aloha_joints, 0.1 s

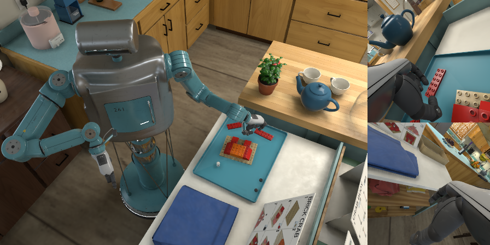R joints 71 45 -90 144 -151 92 -93, 352 -122 983, 0 0 -100, 99 16 0, 54, tips 15 0 124, 16 95 125, 6 43 74. L joints -17 15 40 122 -12 -97 68, 196 574 878, 1 6 -100, 21 -98 -5, 17, tips 17 -24 107, 17 -68 108, 6 -44 74. Torso joints 367. Base. Camera 1050 115 2130, -62 8 -78, 19 98 -6
[-0.304, 0.254, 0.690, 2.132, -0.216, -1.699, 1.186, 0.18, 0.017, -0.024, 0.107, 0.017, -0.068, 0.108, 0.006, -0.044, 0.074, 1.233, 0.786, -1.564, 2.511, -2.632, 1.611, -1.625, 0.57, 0.015, 0.000, 0.124, 0.016, 0.095, 0.125, 0.006, 0.043, 0.074, 0.367, 0.000, 0.000, 0.000]

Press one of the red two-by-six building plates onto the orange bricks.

[-0.194, 0.283, 0.718, 2.011, -0.285, -1.795, 1.271, 0.20, 0.017, -0.023, 0.107, 0.018, -0.066, 0.107, 0.006, -0.043, 0.073, 1.234, 0.786, -1.563, 2.512, -2.630, 1.611, -1.625, 0.57, 0.015, -0.001, 0.124, 0.016, 0.095, 0.125, 0.006, 0.043, 0.074, 0.366, 0.000, 0.000, 0.000]
